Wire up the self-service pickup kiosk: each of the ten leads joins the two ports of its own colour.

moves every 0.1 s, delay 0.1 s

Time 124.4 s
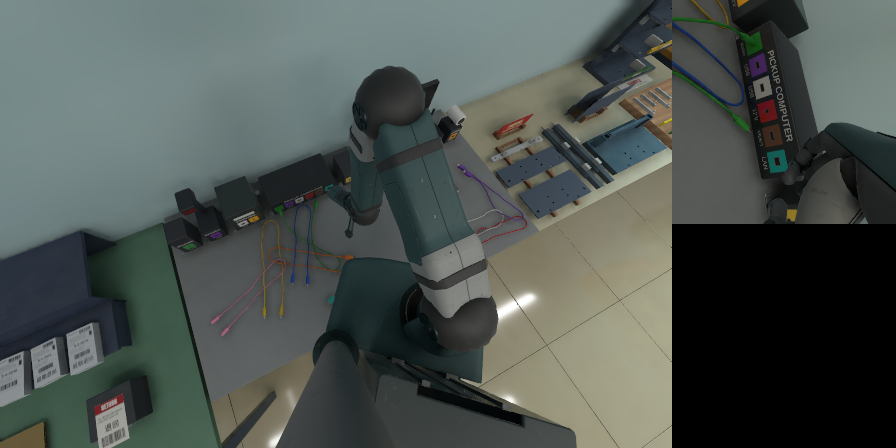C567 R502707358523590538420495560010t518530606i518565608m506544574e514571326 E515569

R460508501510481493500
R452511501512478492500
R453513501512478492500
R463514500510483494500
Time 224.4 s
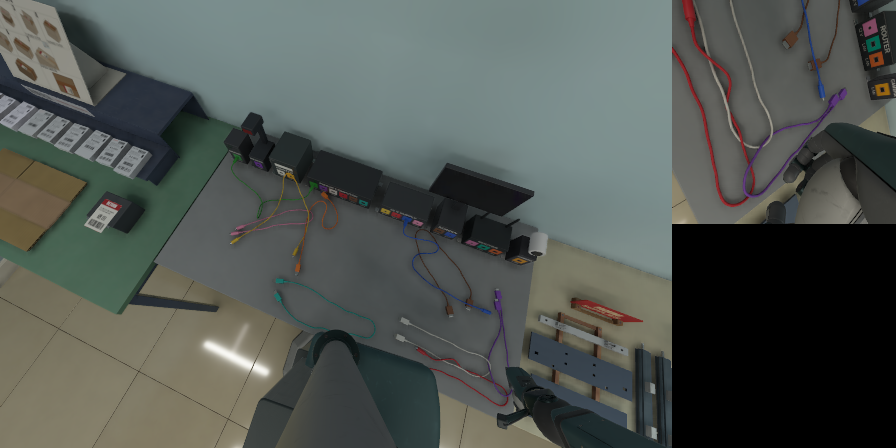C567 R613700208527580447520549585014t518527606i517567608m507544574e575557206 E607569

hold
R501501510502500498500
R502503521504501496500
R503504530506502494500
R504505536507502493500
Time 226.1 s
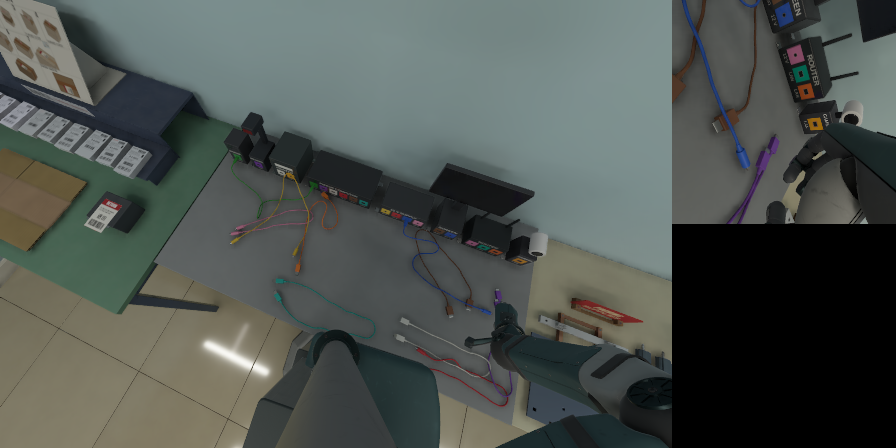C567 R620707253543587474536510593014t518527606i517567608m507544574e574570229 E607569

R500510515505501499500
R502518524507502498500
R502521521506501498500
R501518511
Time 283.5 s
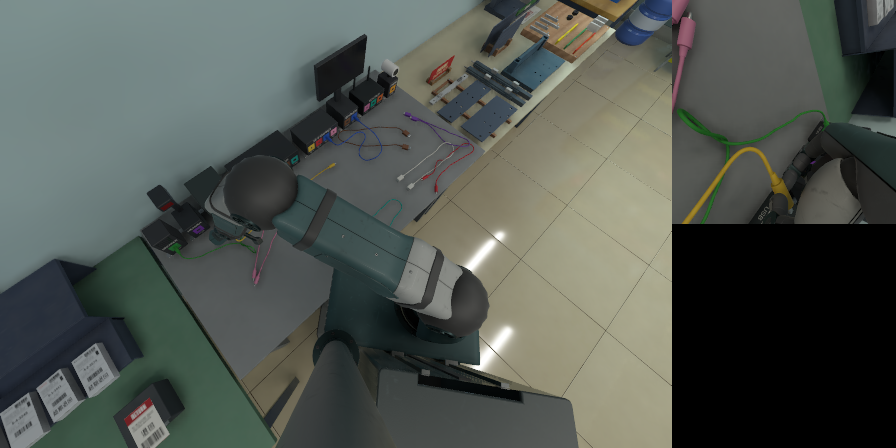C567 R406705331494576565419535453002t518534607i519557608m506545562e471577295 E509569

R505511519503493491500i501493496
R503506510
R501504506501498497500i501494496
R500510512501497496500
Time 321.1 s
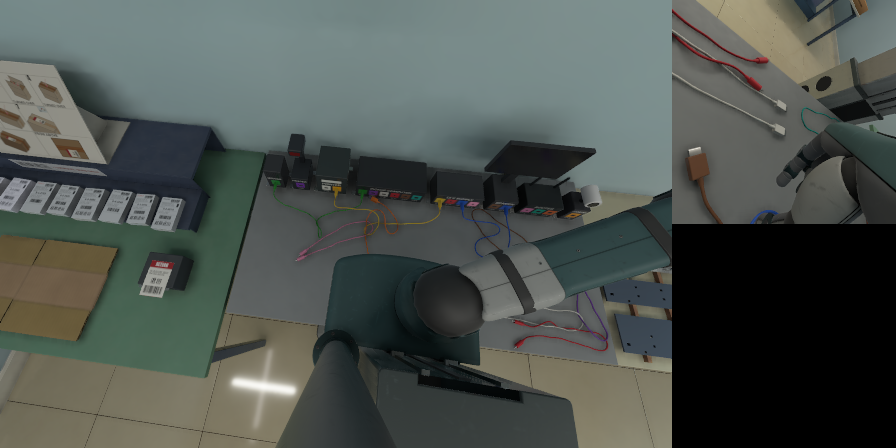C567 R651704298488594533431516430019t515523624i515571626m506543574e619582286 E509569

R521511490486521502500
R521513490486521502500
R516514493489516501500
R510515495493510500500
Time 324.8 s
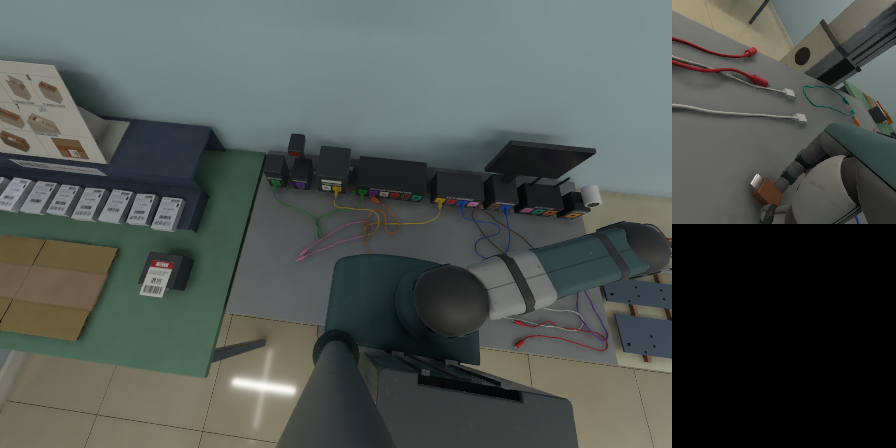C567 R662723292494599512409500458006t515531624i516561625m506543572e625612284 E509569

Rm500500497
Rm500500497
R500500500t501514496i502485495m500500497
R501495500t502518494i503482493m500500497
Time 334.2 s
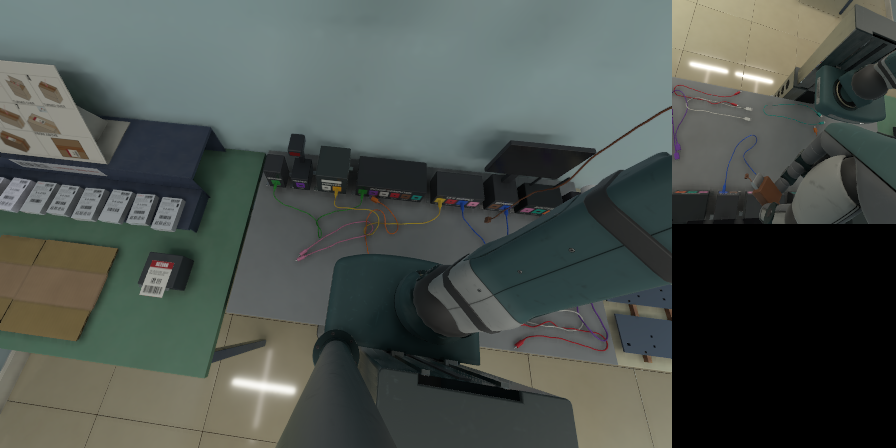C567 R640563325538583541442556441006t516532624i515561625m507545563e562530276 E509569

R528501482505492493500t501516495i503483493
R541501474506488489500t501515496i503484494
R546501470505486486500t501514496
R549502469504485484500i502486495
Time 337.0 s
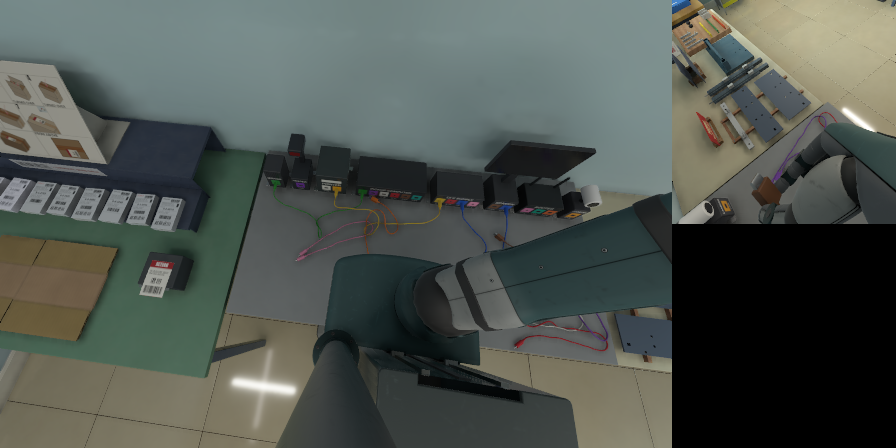C567 R674636304533564570542556429007t516531624i515561625m507545563e575533271 E509569

R476549513493484492500t501509498i501492498m500500501
R478544512494485493500t501511497i501490497
R481535511495488494500t502512497i502489496m500500499
R488521506497493496500t501512497i502487496
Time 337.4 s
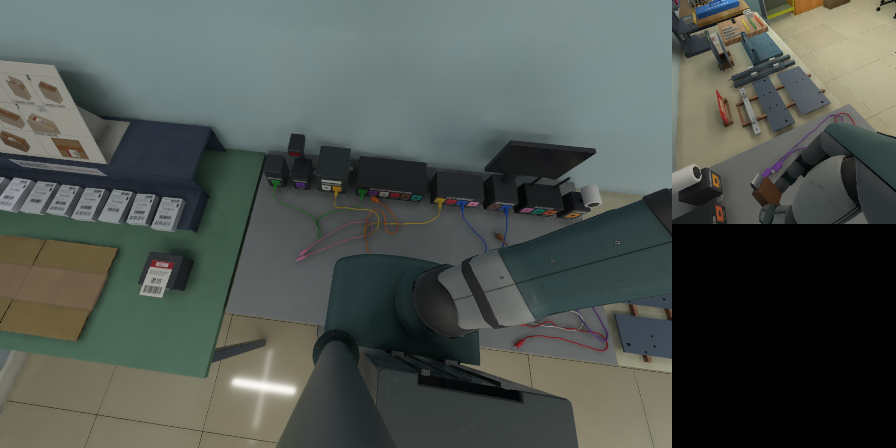C567 R665654308525567570561545435007t516531624i515561625m507545564e583538275 E509569

R494511503498496498500t501511497i502489496
R491519506497494497500t501507498i501493498
R482535510495488494500t501506499i501494499m500500501
R477546514493485492500
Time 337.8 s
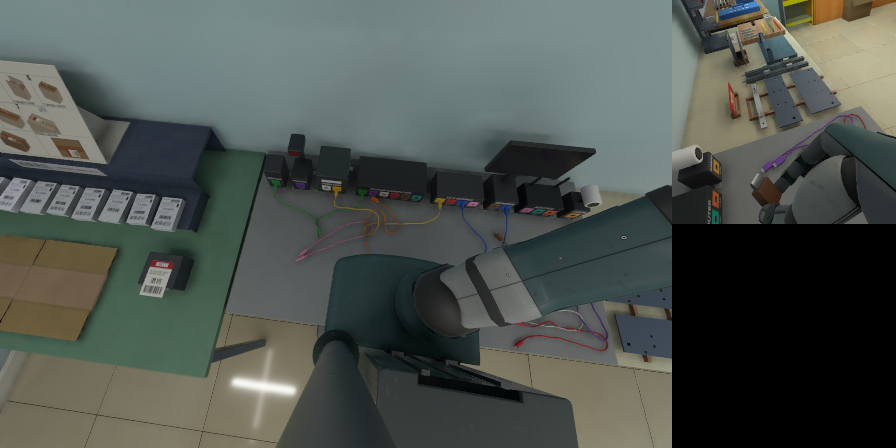C567 R661662311522569569570539440007t516531624i516561625m507545563e588541278 E509569

R475549514493484491500
R474549515493483491500m500500501
R474548514493484491500
R479540512494486492500
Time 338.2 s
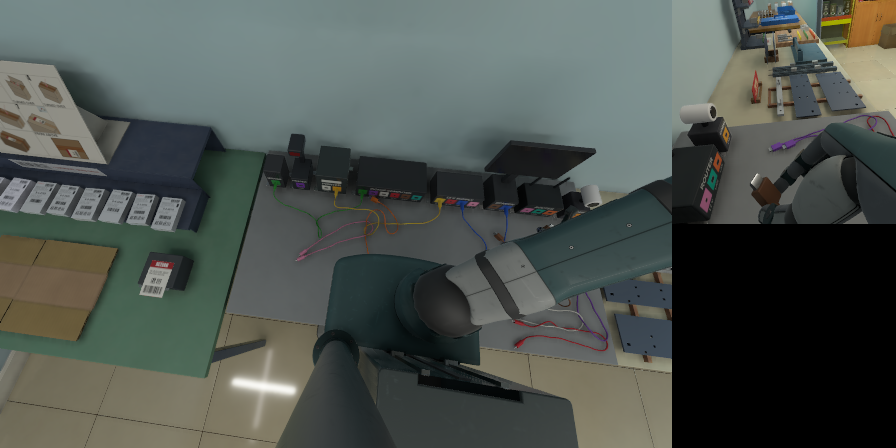C567 R650684316514574566586523455007t516531625i516561626m507545564e600554286 E509569

R485529509496490494500
R491517506497494497500
R493512504498496498500
R488524508497492495500m500500501
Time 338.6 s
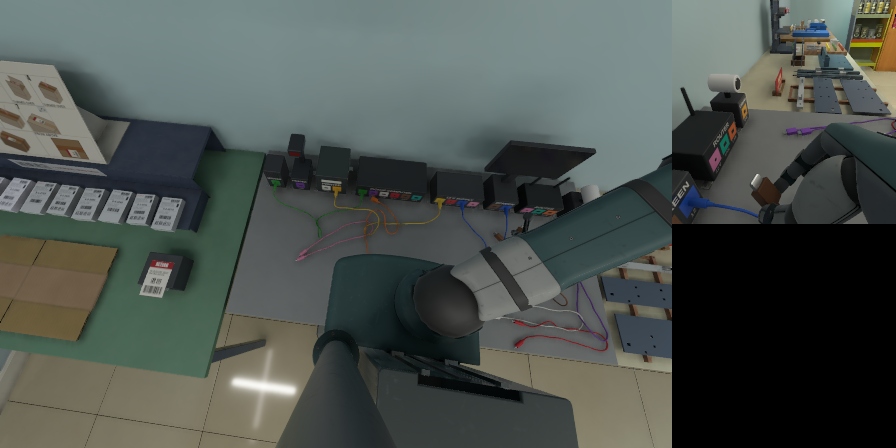C567 R643697320511578562594512468007t516531625i516561626m507545564e608567293 E509569

R482538514495488492500
R483542517495487493500i501493498
R488535516496490495500
R494520509498494497500
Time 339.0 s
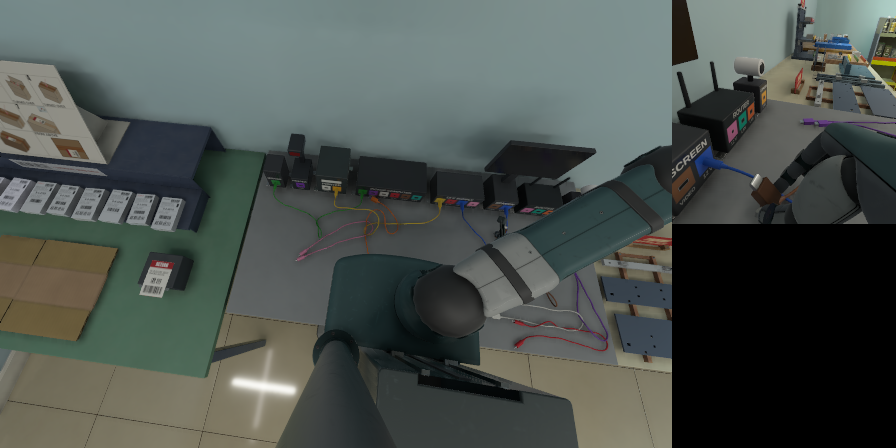C567 R637710324509580559598503481007t516531625i516561626m507544565e612581301 E509569

R498508504
R501507506502500500500t500506498
R502512511504500500500
R502514512505501499500i501494498
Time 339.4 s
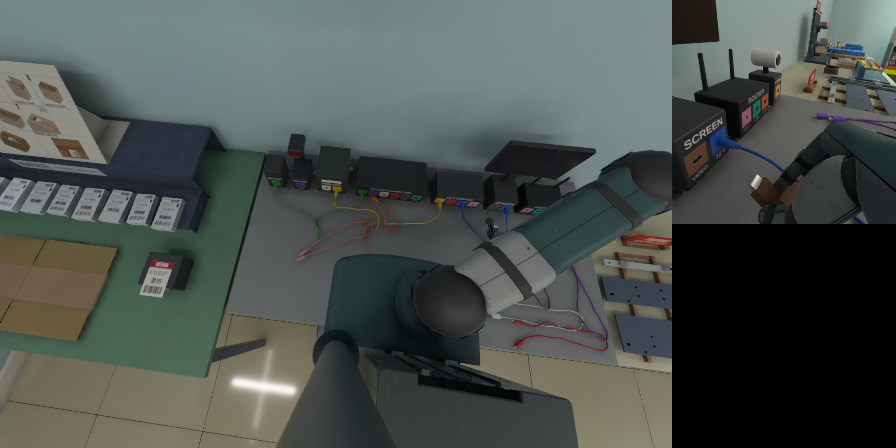C567 R636716328508581558599500486007t516530625i516561626m507544565e613588304 E509569

R502512510507502499500
R501507505
R500503502503501500500
R500504504505502499500
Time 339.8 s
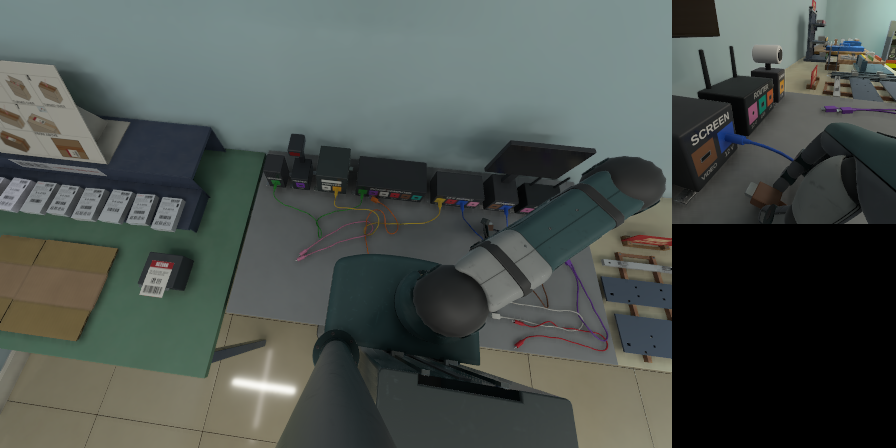C567 R637721332510576564599500484008t515530624i516561625m507545565e614596307 E509569

R501509507509503498500
R502509509510503498500
R502506509508502499500
R501503508506502499500
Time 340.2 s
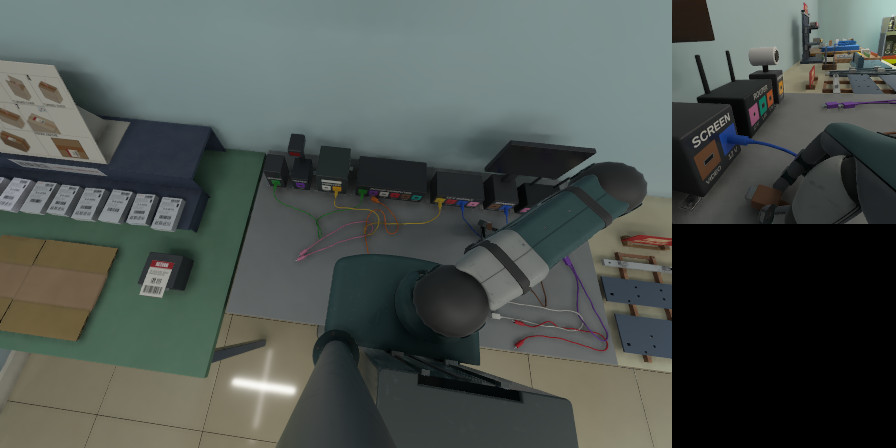C567 R637723334514570570598499481008t515530624i516561625m507545565e614602309 E509569

R501502506504501499500
hold
R501501501501500500500t501507499i501492498
R500501500t501509498i501491497m500500499
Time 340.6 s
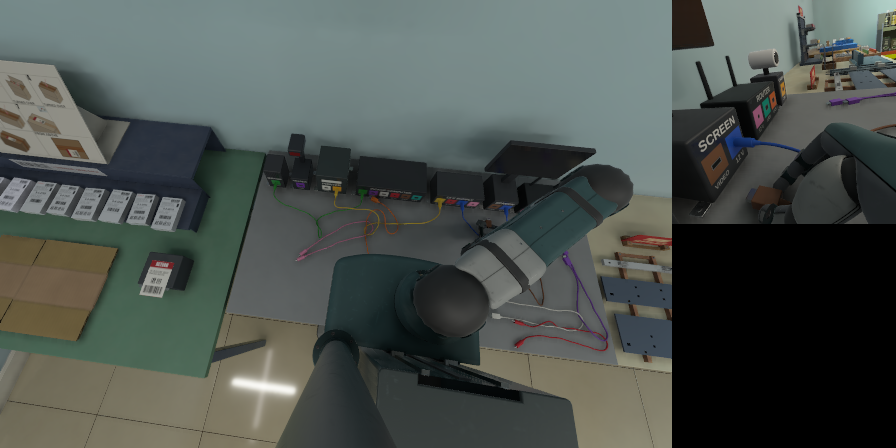C567 R638724337516564575598500479007t516531624i516561625m507545565e613605310 E509569

Rt501510498i501490497m500500498
Rt500511497i501489496
Rt501513496i502488496
Ri502487496
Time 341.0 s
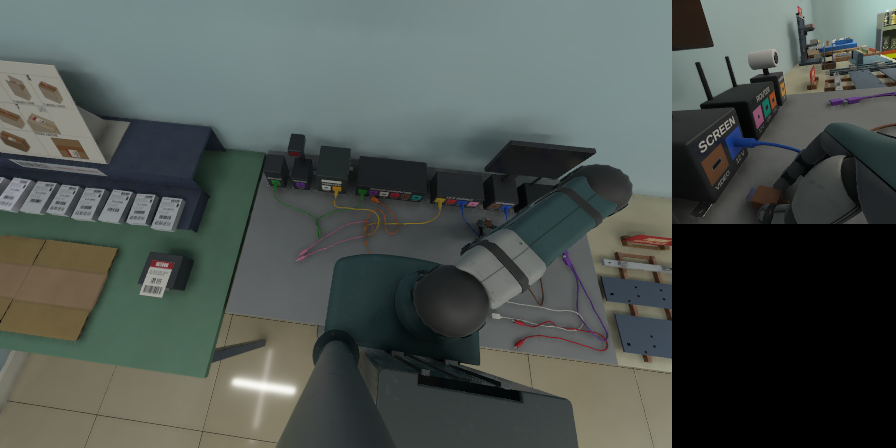C567 R638724338516564575598500479007t516531624i515561625m507545564e613606310 E509569

hold
Rt500513496
hold
hold
R500495500
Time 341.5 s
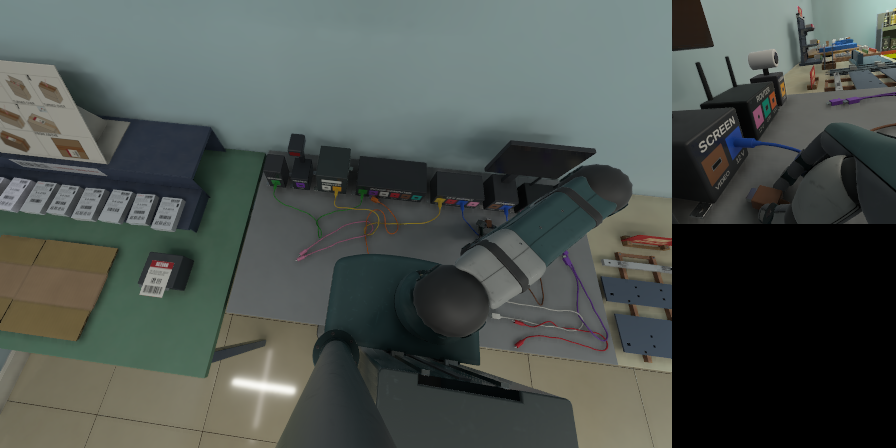C567 R638724337516564575598500479007t516531624i516561625m507544563e613606310 E509569

R500488500t501518494i503482493
R500482500t501516495i503484494
R500481500t501510497i502489496m499501499
R502484502499500500500t500508498i501492498
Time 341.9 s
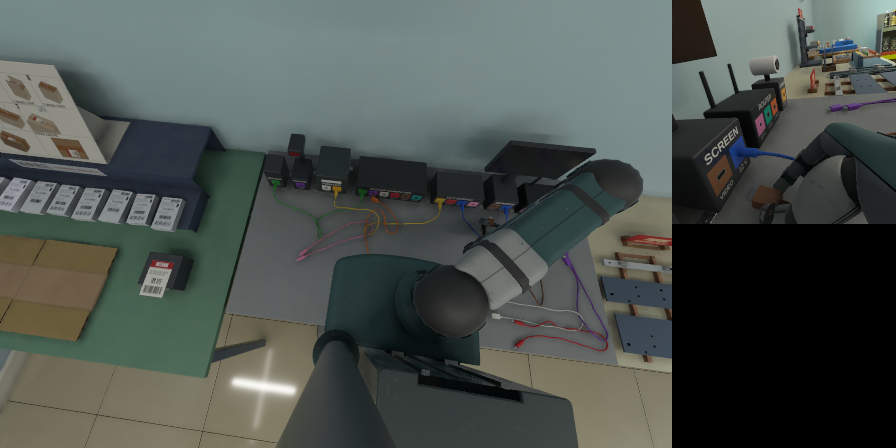C567 R638719337516564575598500479006t516531624i516561625m507545563e613601310 E509569

R502489503499499500500t501511497i501489497
Rt501513496i502487496
R500498501t501515496i502485495
R501500502499499500500t502517495i503484494
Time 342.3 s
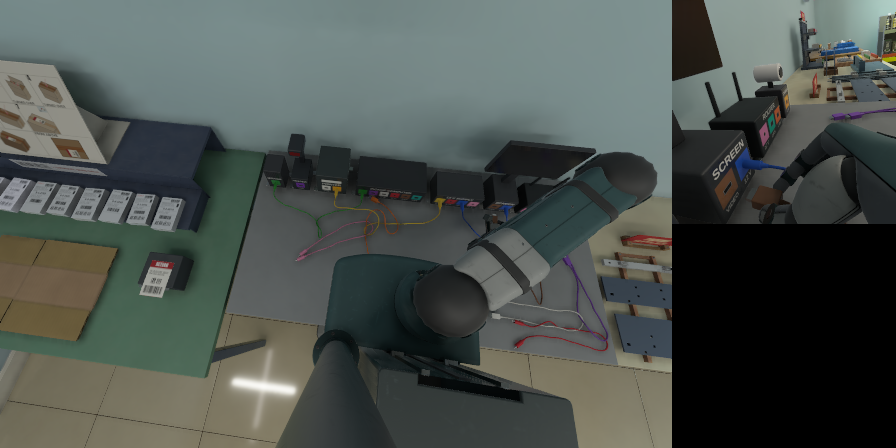C567 R639715338515565574598500480007t516531624i515561625m506545562e612596309 E509569

R503500504t502518494i503482493
R503500505498499501500t502519494i503481493
R503500505498499501500
hold
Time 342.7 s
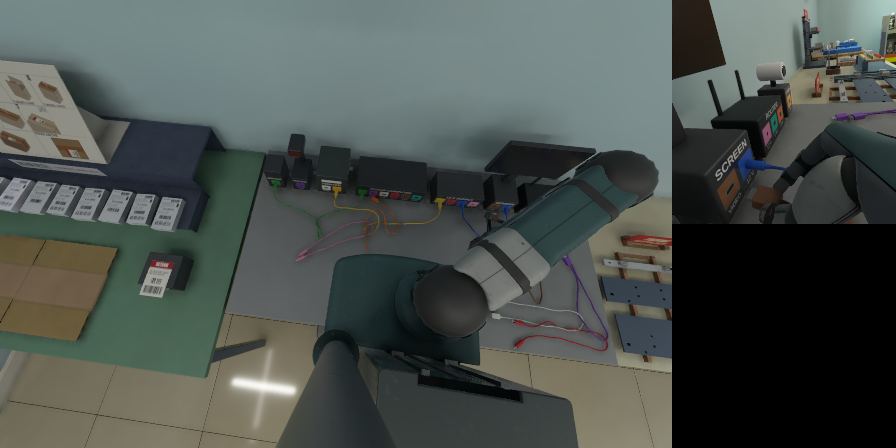C567 R639715339514566574598500481007t516531624i515560625m506545562e612595310 E509569

R501500502
R502500503499499500500
R504500505498498500500
R504500506498498500500
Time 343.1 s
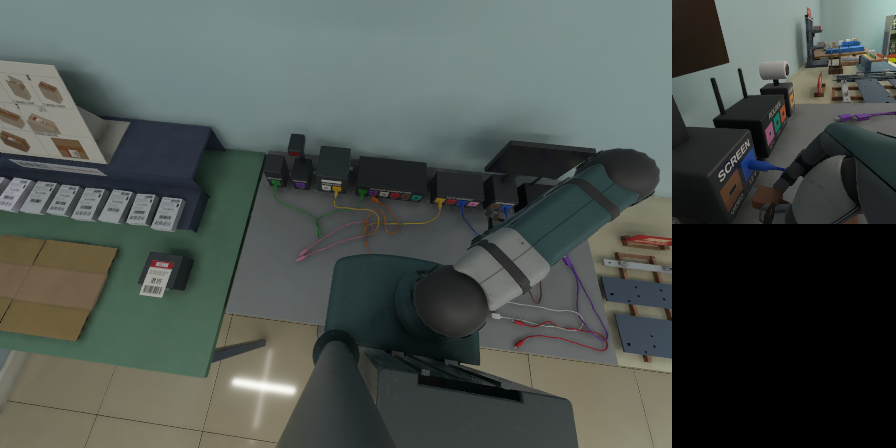C567 R640715341513568572598500483007t516532624i515561625m506545562e611594310 E509569

R503500505498499500500
R502500504499499500500
R502500503499499500500
hold
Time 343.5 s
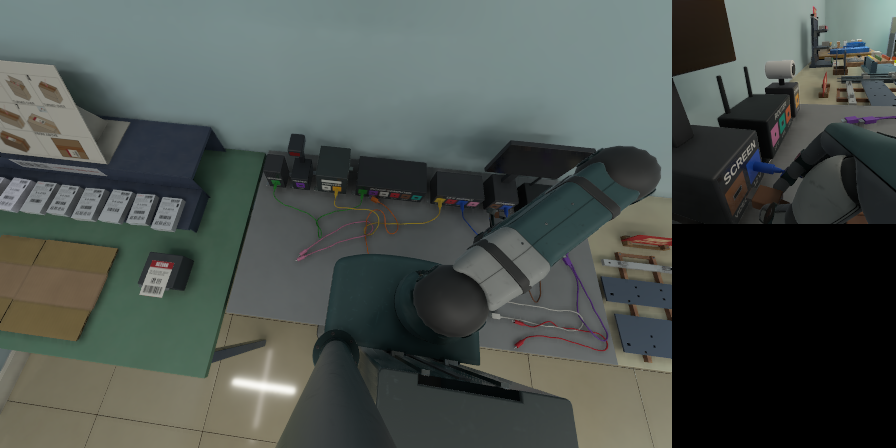C567 R642715343512569571599500484007t516532624i515561625m506545562e611593310 E509569

hold
hold
hold
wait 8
R501500501499499500500
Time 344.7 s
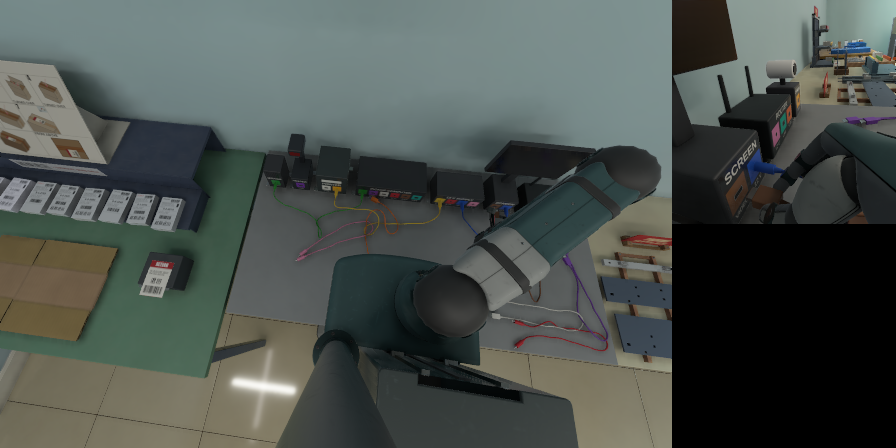C567 R642715343511570571599500485007t516532624i515561625m506545562e611593310 E509569

R502500503498498499500
R502500503497497499500
R502500503497497499500
R502500503497498499500
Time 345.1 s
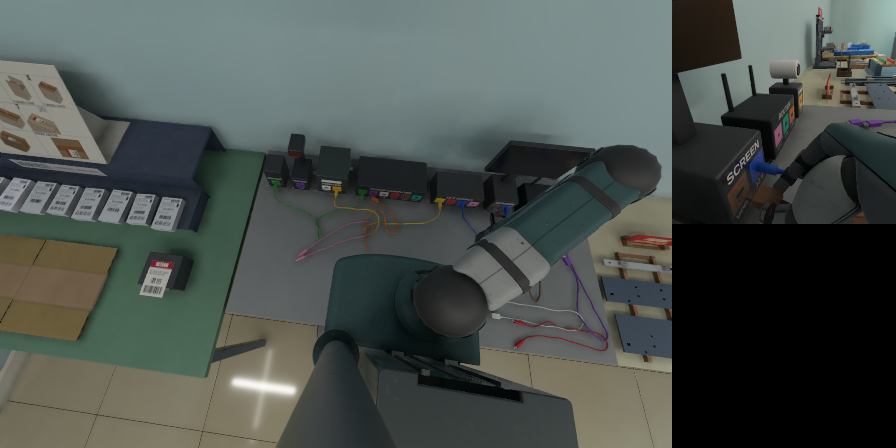C567 R642716344510571569599498487007t516532624i515561625m506545562e611593310 E509569

R502500503498498498500
R501500503497497498500
R501500503
R501499503498498499500
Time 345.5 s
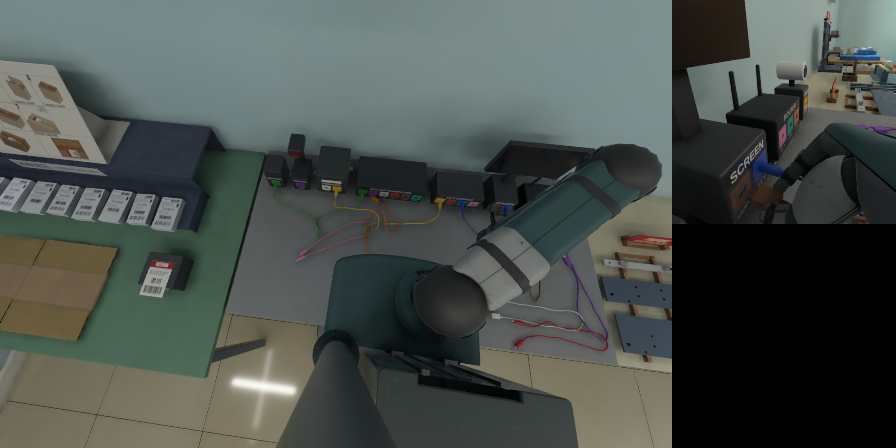C567 R643716345510574567599496491007t516532624i515561625m506545562e610592311 E509569

R501499503
R501500504
R500500504
R499499503
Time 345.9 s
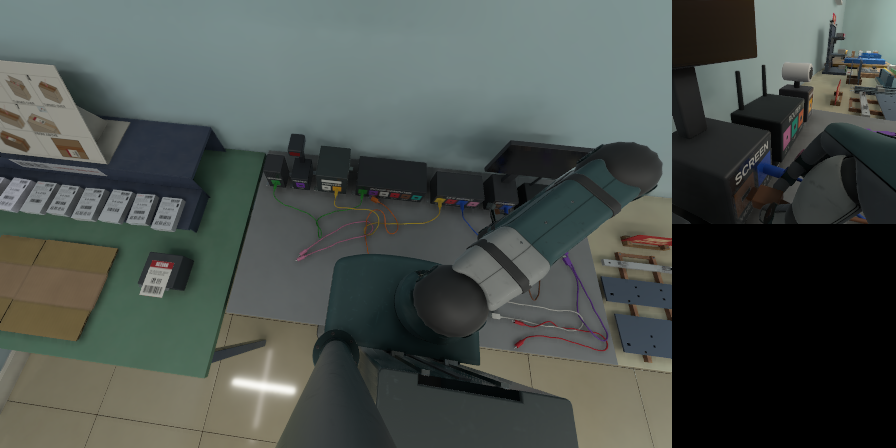C567 R643716346509575566600495493007t516532624i515561625m506545562e610592311 E509569

R499499502500500500500
R500500501
R501502501
R501501502
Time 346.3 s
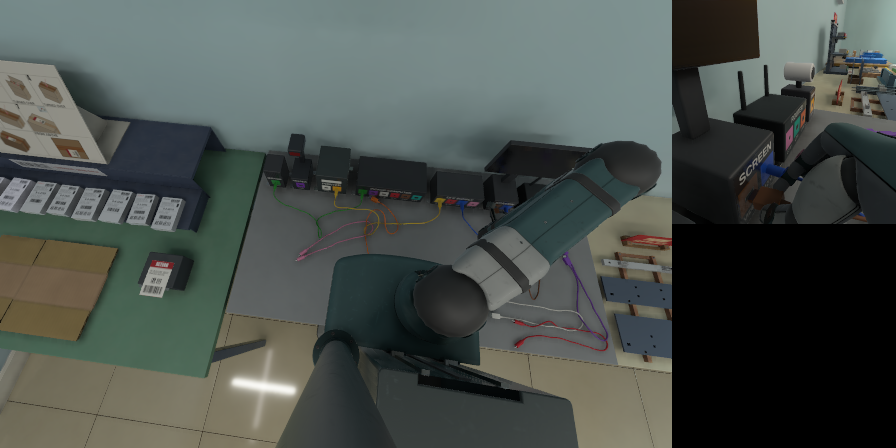C567 R643715347509575566600495493007t515532624i515561625m506545562e610592312 E509569

R500500503
R500499504500499500500
R500500505
R501500504
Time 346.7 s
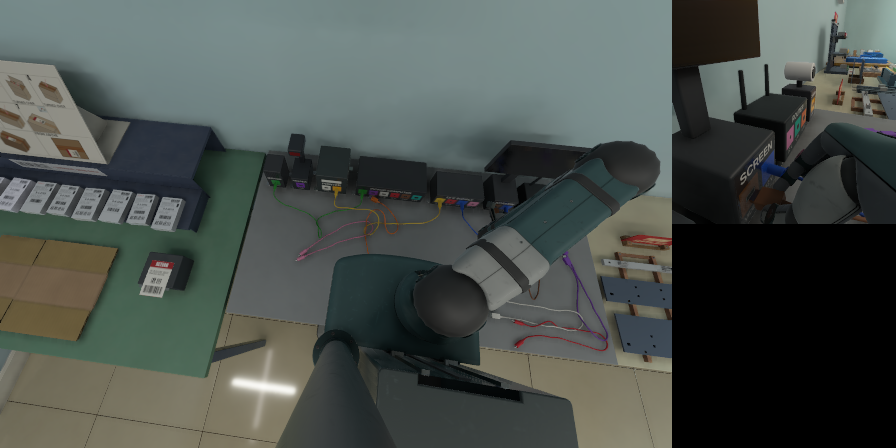C567 R643716347508575566600495493006t515532624i515561625m506545562e609592312 E509569

hold
hold
hold
hold
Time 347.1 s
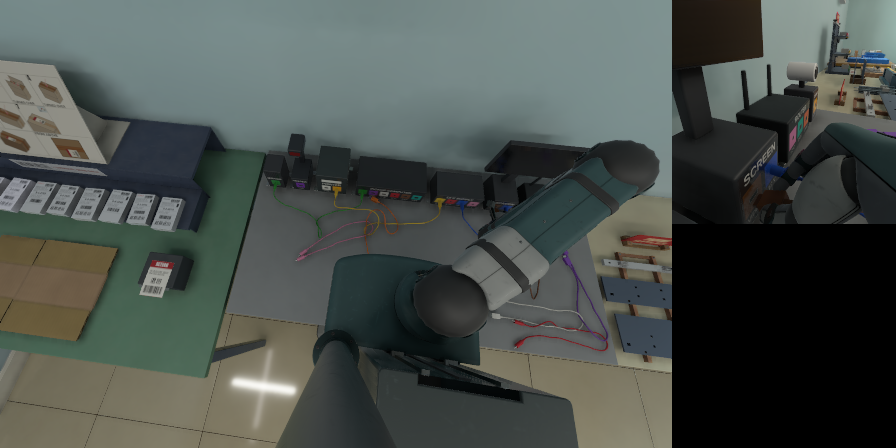C567 R643716348508575566600495494007t515532624i515561625m506545562e609592312 E509569

hold
hold
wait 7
R500500497500501500500
R499500494
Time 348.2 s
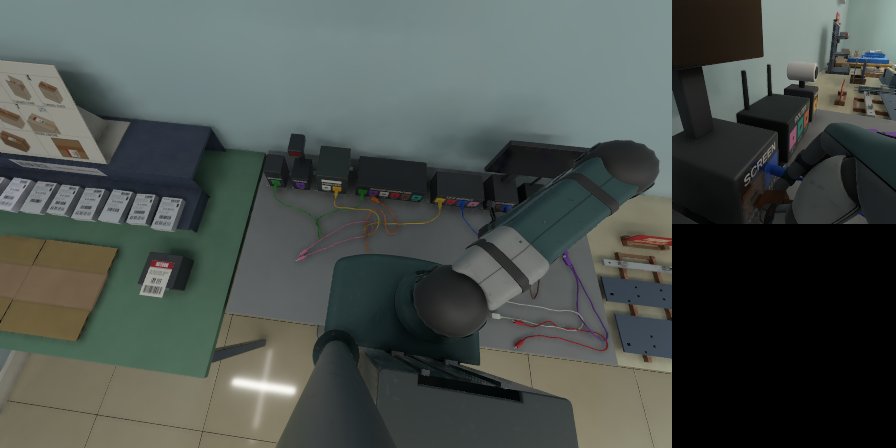C567 R643716348508575566600495494007t515532624i515561625m506545562e609592312 E509569

R499500491500501500500
R499500492500501500500
R499500494500501500500
hold
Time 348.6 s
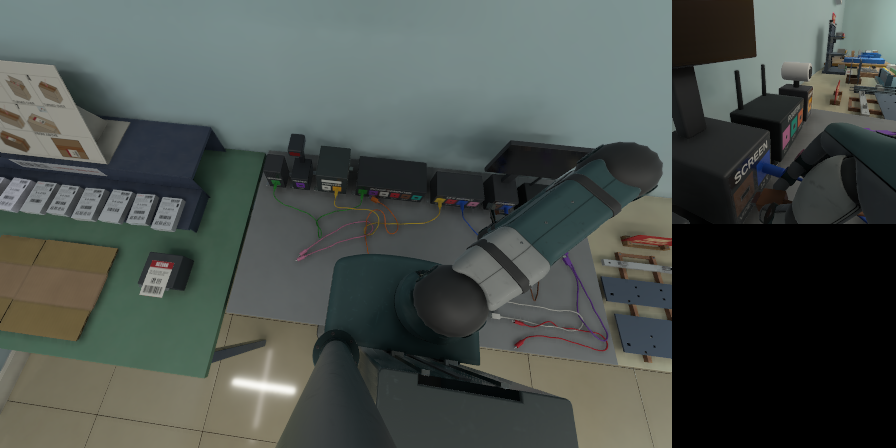C567 R643716345509575565600495492007t516532624i515561625m506545562e610592311 E509569

hold
hold
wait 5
R499500500505503500500
R498500500511505500500
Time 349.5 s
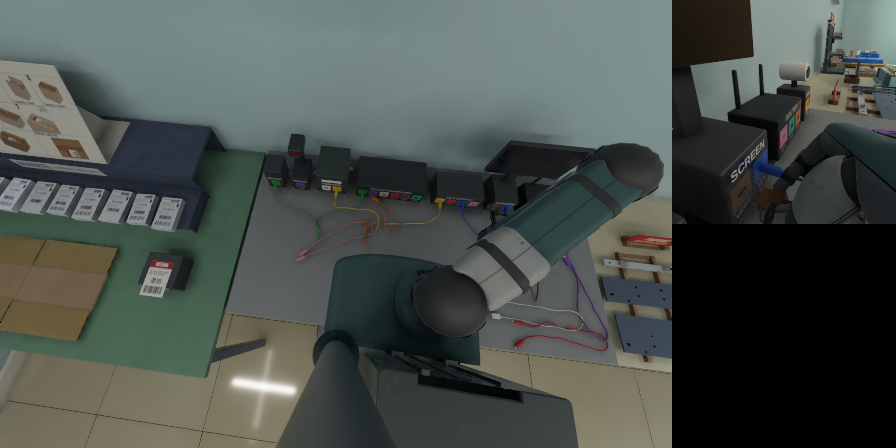C567 R643716345509575565600495492007t516532624i515561625m506545562e610592311 E509569

R497500500513506501500
R497500500512506501500
R498500500508504500500
hold
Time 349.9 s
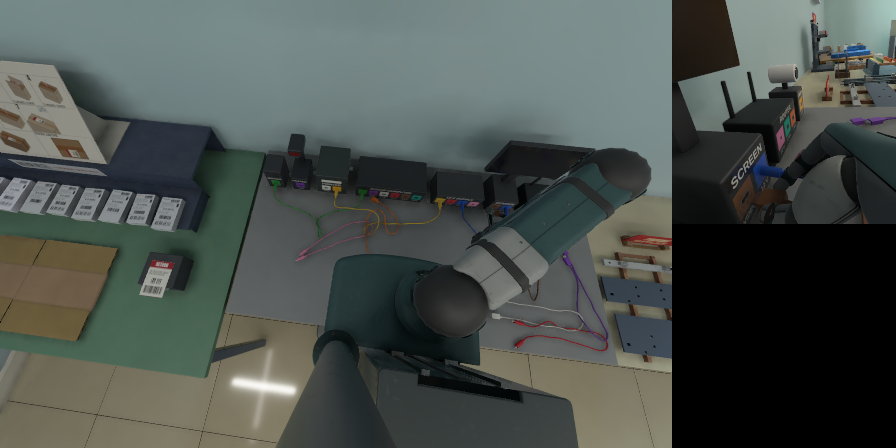C567 R642715345514564575599498483007t516532624i515561625m506545562e611597311 E509569

R500500501501500500500
hold
hold
hold
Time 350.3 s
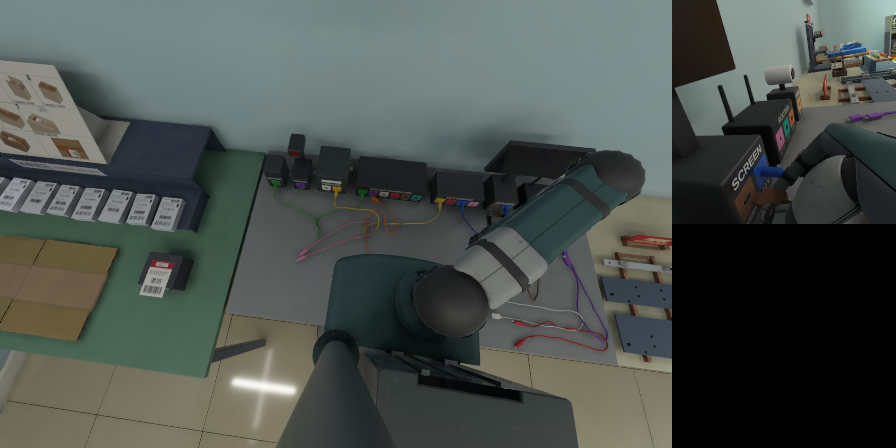C567 R642715345515561577598498482007t516532624i515561625m506545562e611598312 E509569

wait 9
R499500500
R499500500501500500500
hold
R500500501501500500500
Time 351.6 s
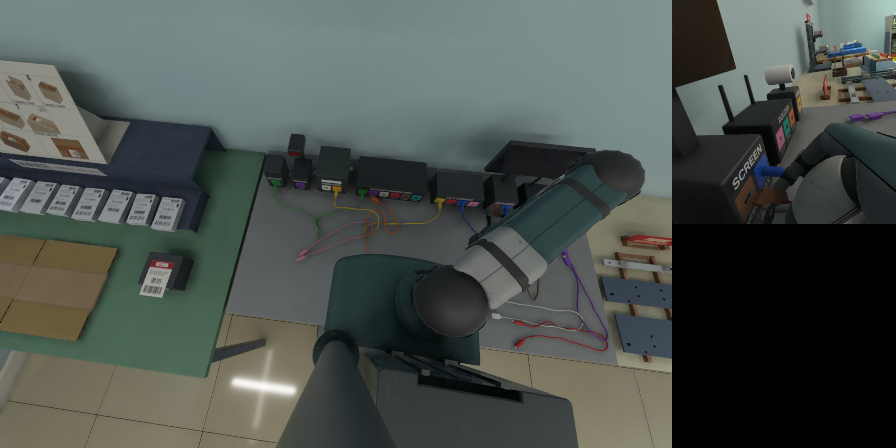C567 R642715345515561578598498482007t516532624i515561625m506545562e611598312 E509569

R500501501501500500500
R499501501
R499500501501500500500
R499500501
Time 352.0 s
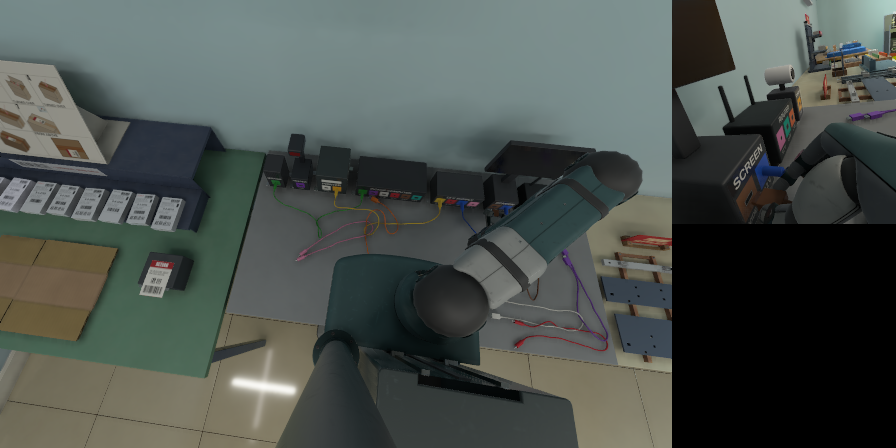C567 R642715346516560578598498482007t516532624i515561625m506545562e611599312 E509569

R500500502
R500500503
R501499504
R501500504500500500500
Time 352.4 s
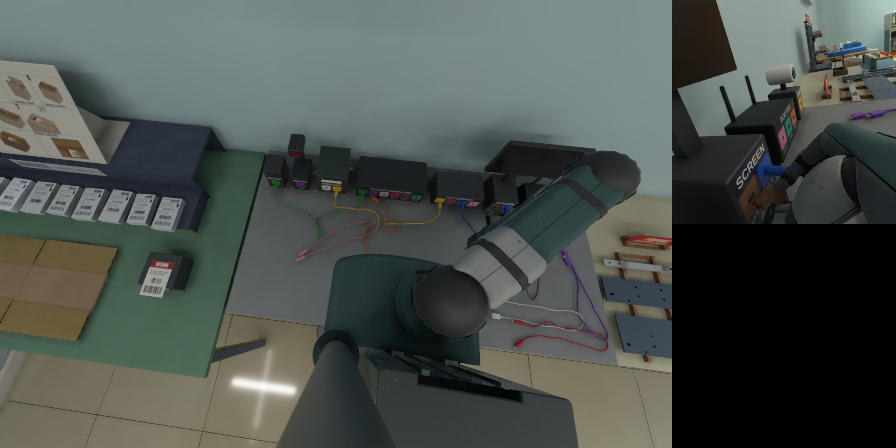C567 R642715347515560579598499482007t516532624i515561625m506545562e611599313 E509569

R500499503
R499499502500500500500
R500500501
R502501501
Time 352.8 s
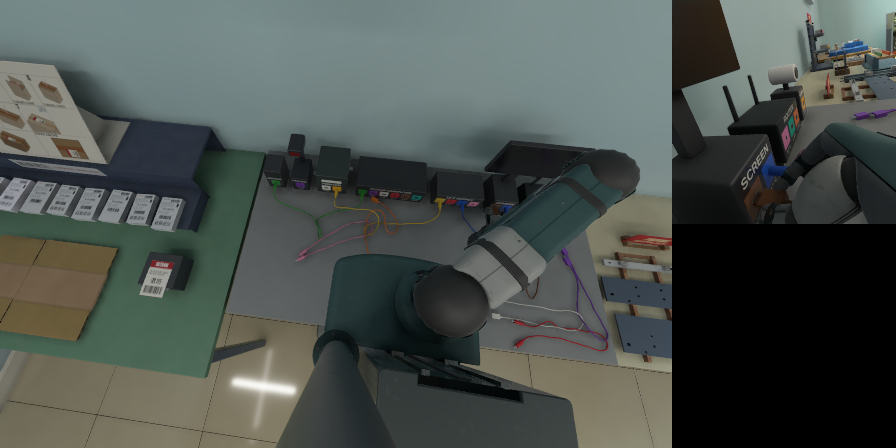C567 R642715348515559579598499482007t515532624i515561625m506545562e610599313 E509569

hold
R500500502
R500500503500499500500
R500500503t504519494
